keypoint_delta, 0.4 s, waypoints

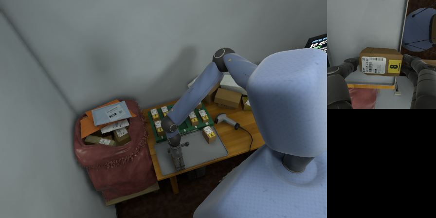R -49 1224 591, 0 100 0, 27 0 -96, 109, tips 0 -67 176, 15 65 178, -15 65 178. Base. Camera 2034, -9 77 64, 99 11 0

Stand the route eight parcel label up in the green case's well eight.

R500500500502500493499500506t500505500i500495500m500495500 B500500500
